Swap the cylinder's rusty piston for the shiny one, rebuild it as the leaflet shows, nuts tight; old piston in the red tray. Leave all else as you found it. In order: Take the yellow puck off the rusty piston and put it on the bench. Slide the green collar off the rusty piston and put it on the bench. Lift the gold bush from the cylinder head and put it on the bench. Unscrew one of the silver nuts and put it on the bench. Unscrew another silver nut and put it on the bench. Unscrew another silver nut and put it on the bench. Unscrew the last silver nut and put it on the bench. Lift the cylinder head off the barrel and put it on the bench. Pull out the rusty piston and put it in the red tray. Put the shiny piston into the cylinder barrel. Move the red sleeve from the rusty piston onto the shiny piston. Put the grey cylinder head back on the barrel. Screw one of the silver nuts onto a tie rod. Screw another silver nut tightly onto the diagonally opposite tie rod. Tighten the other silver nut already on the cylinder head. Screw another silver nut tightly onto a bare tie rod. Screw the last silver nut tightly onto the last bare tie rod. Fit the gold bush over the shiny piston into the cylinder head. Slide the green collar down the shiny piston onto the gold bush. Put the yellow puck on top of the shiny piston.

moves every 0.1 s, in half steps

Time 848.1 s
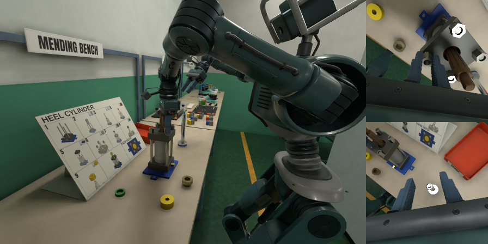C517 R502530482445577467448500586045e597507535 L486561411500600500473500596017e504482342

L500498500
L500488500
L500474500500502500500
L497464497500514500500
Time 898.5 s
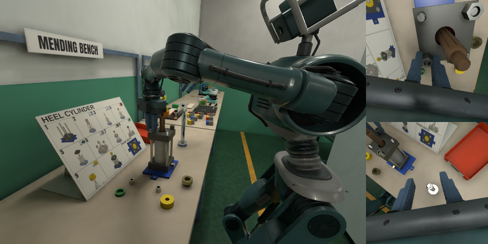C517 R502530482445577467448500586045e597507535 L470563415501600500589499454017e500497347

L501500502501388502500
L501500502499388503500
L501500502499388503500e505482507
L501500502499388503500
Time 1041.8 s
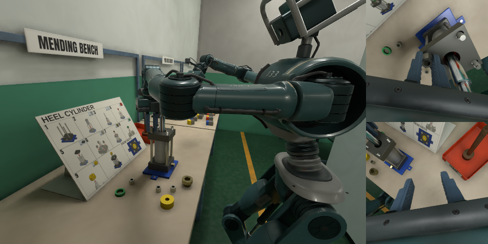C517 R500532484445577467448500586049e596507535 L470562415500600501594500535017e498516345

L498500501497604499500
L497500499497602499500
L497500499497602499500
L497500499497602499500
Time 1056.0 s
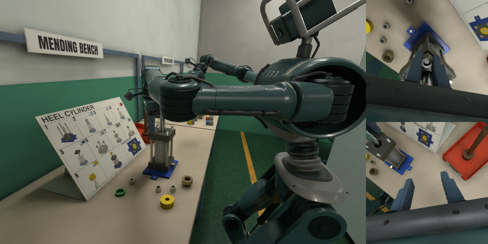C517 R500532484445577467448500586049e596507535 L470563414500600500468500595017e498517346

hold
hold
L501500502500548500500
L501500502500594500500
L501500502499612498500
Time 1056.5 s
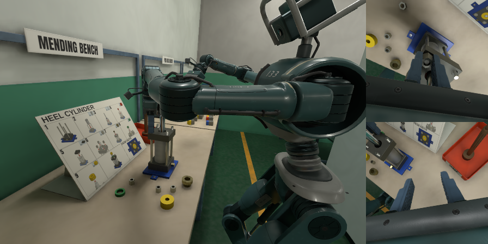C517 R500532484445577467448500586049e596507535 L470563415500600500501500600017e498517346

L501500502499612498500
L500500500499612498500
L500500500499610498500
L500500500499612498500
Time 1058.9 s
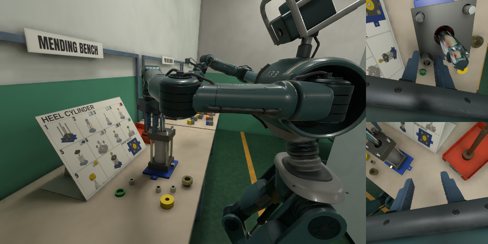C517 R500532484445577467448500586049e596507535 L470562415500600501582500443027e498515345

L501458497498490501500
L507446490500480500500
L521460473500470500500
L535488454500464500500
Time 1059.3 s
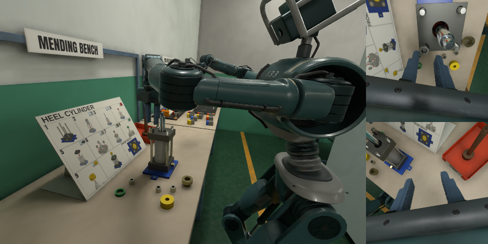C517 R500532484445577467448500586049e596507535 L472553412500600500589500454027e498511343

L544516441500462500500
L549532437500462500500
L548540440499462498500
L543546444499462498500
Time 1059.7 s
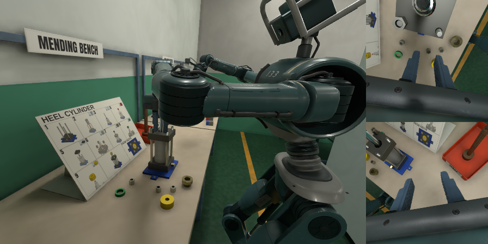C517 R500532484445577467448500586049e596507535 L482558399499600500598501481027e500515327

L539550450500462500500
L535554456500462500500
L532560462501462497500
L527566466499462498500
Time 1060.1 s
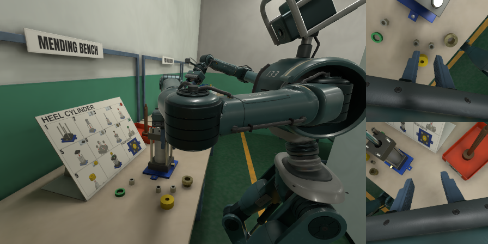C517 R500532484445577467448500586049e596507535 L490570390500600500600500510027e504521316

L521570473500462500500
L517574479500462500500
L512578484500464500500
L509578490500466500500
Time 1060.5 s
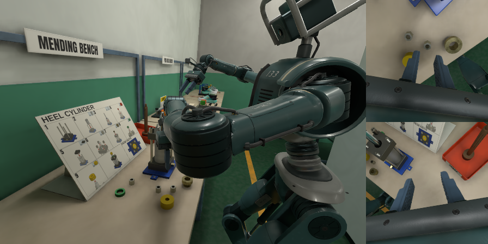C517 R500532484445577467448500586049e596507535 L494586385500600500593500537027e508528311

L506564493500472500500
L503542497500480500500
L500522500
hold
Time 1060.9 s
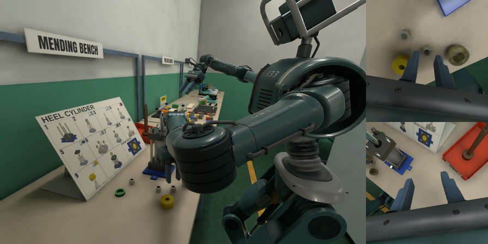C517 R500532484445577467448500586049e596507535 L495597384500600500586500551027e509533311

hold
hold
L500508500
L500520500501498502500
L502534499
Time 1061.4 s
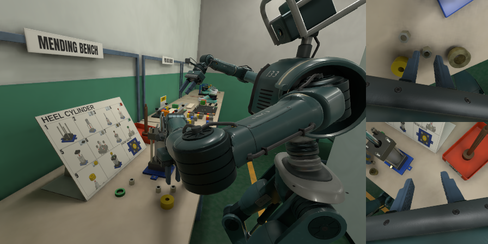C517 R500532484445577467448500586049e596507535 L495598384500600500586500551027e509534311

L500542500e502512504
L500538500
L500526500
L500512500
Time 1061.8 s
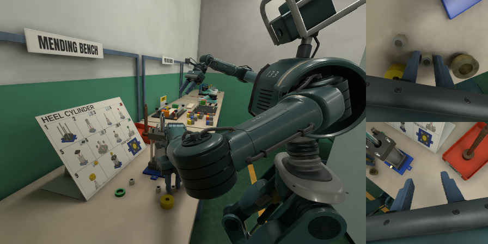C517 R500532484445577467448500586049e596507535 L495606384500600500586500552027e510537312

L500504500
hold
L500500500500500500473
hold
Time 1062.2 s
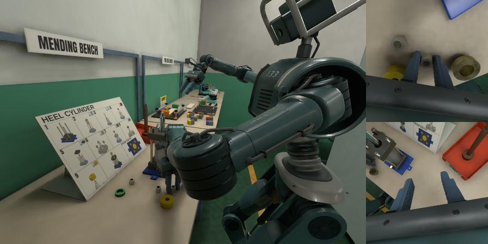C517 R500532484445577467448500586049e596507535 L495607384499600500586500552020e510537312

hold
hold
hold
hold
L500488500
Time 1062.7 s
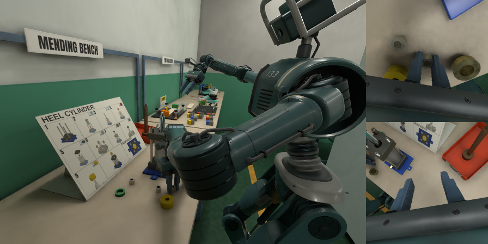C517 R500532484445577467448500586049e596507535 L495607384499600500586501552017e510537312

L500474500500498500500
L500454500500490500500
L501438502499480498500
L498430505499470498500
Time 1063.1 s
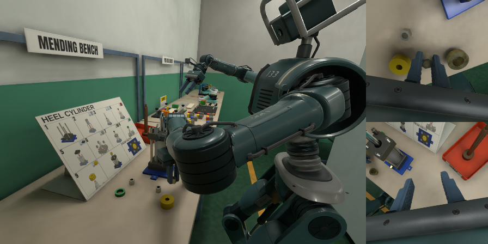C517 R500532484445577467448500586049e596507535 L495596384500600500580500560017e509533311

L498432510500466500500
L497434514500464500500
L499436518500464500500
L499436522500464500500
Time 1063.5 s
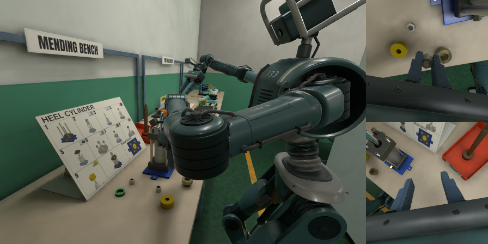C517 R500532484445577467448500586049e596507535 L494581387500600500561500580017e507529313

L498440525500464500500
L496444530500464500500e482470530
L495444533500464500500e482470534
L496446537500466500500
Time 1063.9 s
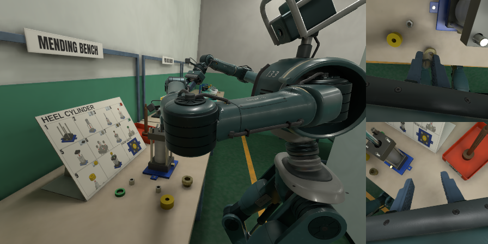C517 R500532484445577467448500586049e596507535 L494569394500600500537500593017e503523319

L497448543500466500500
L494452546500464500500
L494454551500464500500
L494456555501464502500e486468558
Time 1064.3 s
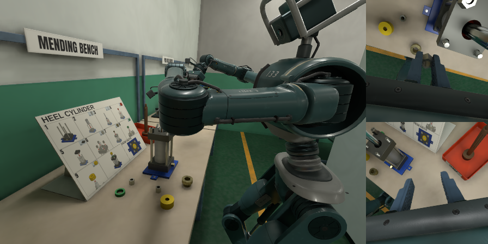C517 R500532484445577467448500586049e596507535 L493558404500600500512500599017e500518330

Re500502500 L494456557501464502500e490452557
L495458559500464500500e494454555
L493458560500464500500
L493462560500464500500
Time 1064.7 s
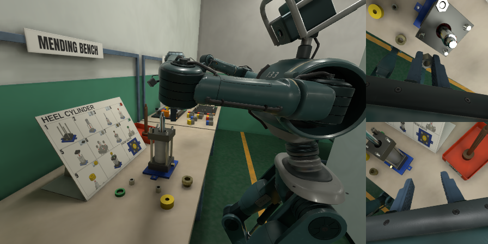C517 R500532484445577467448500586049e596508534 L491549417500600500484500599017e498509342

L494466557501464502500e502466556
L496486545501466502500e505464541
L497506534501468502500e504480529
L497520519502472499500
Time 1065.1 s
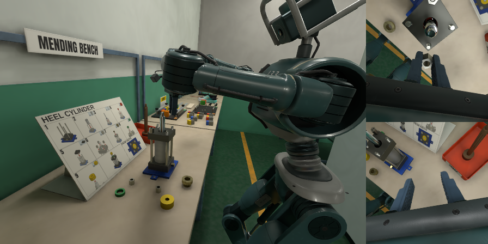C517 R500532484445577467448500586049e596507534 L490547426500600500460500592017e499503352

L497524508502480499500
L499516503500490500500
hold
L502500499
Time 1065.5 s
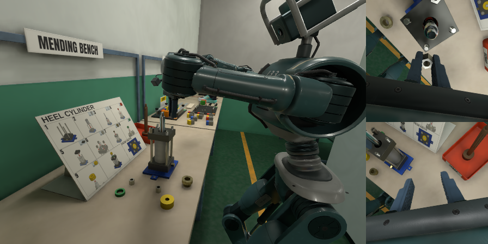C517 R500532484445577467448500586049e596507535 L490550427500600500454500589017e499505353

hold
L499502498
L498512501
L498526501
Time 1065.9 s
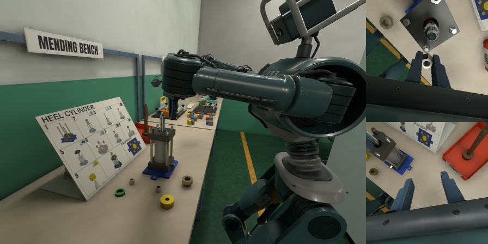C517 R500532484445577467448500586049e596507535 L490552427500600500454500589017e499505353

L499538498
L499542498
L500534500
L500526500
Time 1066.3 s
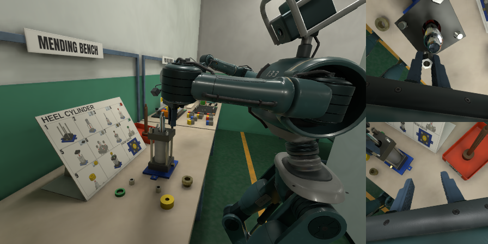C517 R500532484445577467448500586049e596507535 L490559427500600500454500589017e498510352

L500520500
L500518500
L500510500
L501506502
hold
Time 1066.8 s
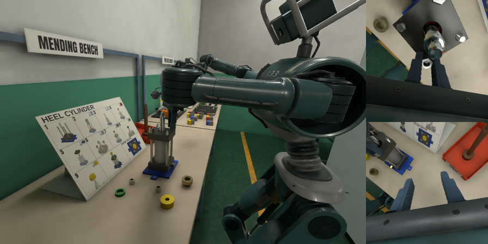C517 R500532484445577467448500586049e596507535 L490562426500600500454500589017e498511352

hold
L501506502500548500500
L501506502500594500500
L501506502499612498500
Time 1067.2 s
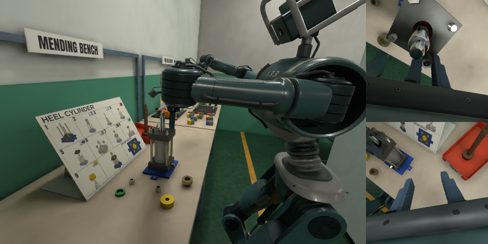C517 R500532484445577467448500586049e596507535 L490562427499600500495500600017e498511352

L501506502499614498500
L502506499499614498500
L502506499499614498500
L502506499499614498500
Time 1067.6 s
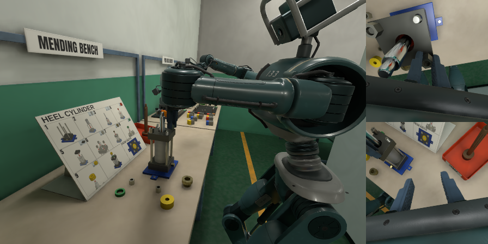C517 R500532484445577467448500586049e596507535 L490562427499600501563500577017e498512352

L501506497497614499500
L499506498497614499500
L499504498497614499500
L498504496497614499500
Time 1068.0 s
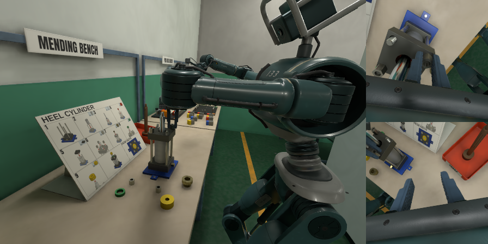C517 R500532484445577467448500586049e596507535 L490562427500600501600500505017e498512352

L498504496497614499500
L497504497497614499500
L497504497498614501500
L495504498496612502500
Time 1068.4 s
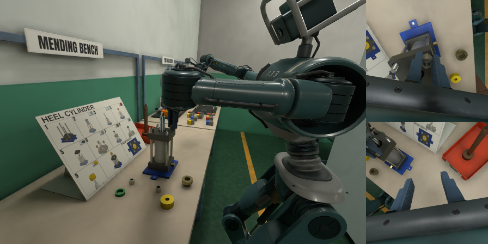C517 R500532484445577467448500586049e596507535 L491562427501600501562501421017e498512352

L495504498496612502500
L495504498498612501500
L493504499498614501500
L493504499498614501500
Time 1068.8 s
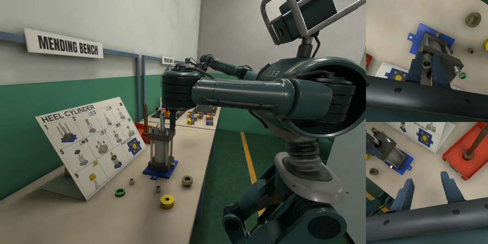C517 R500532484445577467448500586049e596507535 L491562427501600501494501400017e498513352

L494504501498614501500
L494504501499614503500
L495504502499606503500
L495504502498566501500
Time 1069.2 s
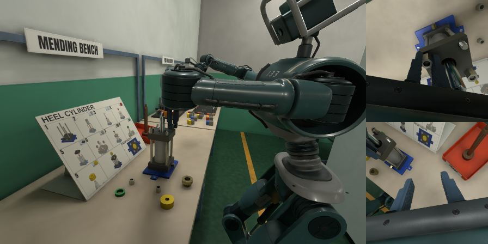C517 R500532484445577467448500586049e596507534 L491562426501600500419501441017e498513352

L495504504499524503510
L495502504
L495500504500494500500
L500496500500454500500
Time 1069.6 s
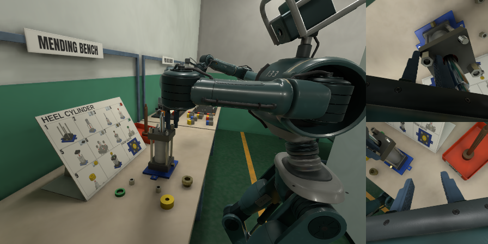C517 R500532484445577467448500586049e596507535 L490562427501600500420501440027e498513353

L501498497501412502500
L499500498499392503500
L498500501500388500500
L500500500500388500500
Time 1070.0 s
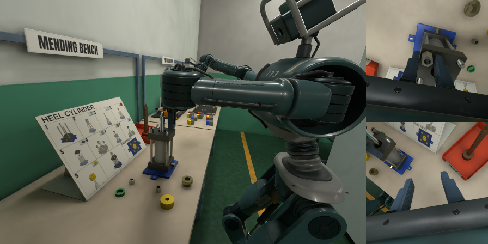C517 R500532484445577467448500586049e596507535 L490562427500600500487500401027e498512352

L500500500500388500500
L500500500500386500500
L501500502501388502500
L500500500501388502500
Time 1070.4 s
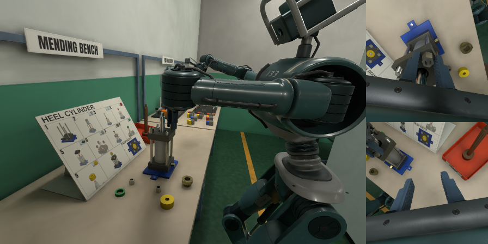C517 R500532484445577467448500586049e596507535 L490562427500600500565500424027e498513353

L500500500501388502500
L500500500500386500500
L500500500500388500500
L500500500501388502500
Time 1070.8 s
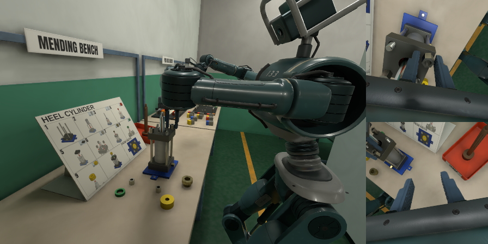C517 R500532484445577467448500586049e596507535 L490562427500600500600500497027e498513353

L500500500501388502500e500494496
L500500500501388502500
L500500500500388500500
L500500500500388500500
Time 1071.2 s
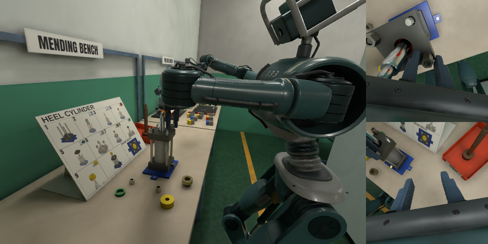C517 R500532484445577467448500586049e596507535 L490562427500600500569500572027e498512352

L500500500501386502500
L500500500501386502500
L500500500500396500500
L500500500500434500500
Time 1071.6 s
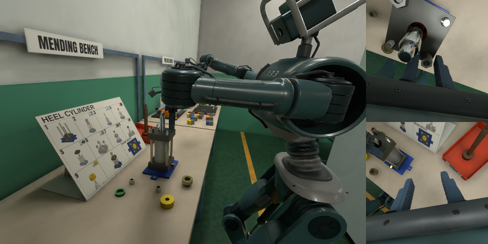C517 R500532484445577467448500586049e596507535 L490562427500600500505500600027e498512352

L500500500500476500500
L500500500500496500500
L500500500500500500473
hold
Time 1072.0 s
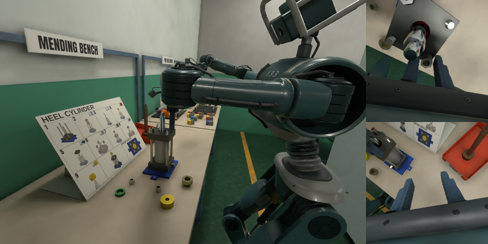C517 R500532484445577467448500586049e596507535 L490562427500600500494500600021e498512352

hold
hold
hold
hold
L500500500500542500500
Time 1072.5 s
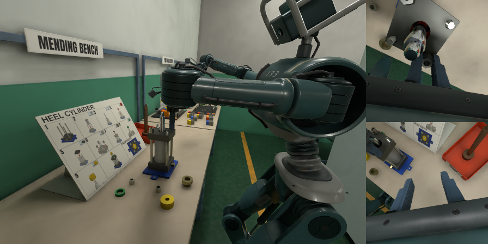C517 R500532484445577467448500586049e596507535 L490562427500600500498500600017e498512352

L500500500500586500500
L500500500500602500500
L500500500500602500500
L500500500499602498500
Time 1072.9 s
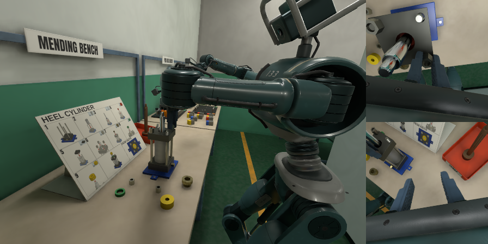C517 R500532484445577467448500586049e596507535 L490562427500600500566500575017e498512352

L500498500499602498500
L499498498499602498500
L499498498499602498500
L499498498497602499500
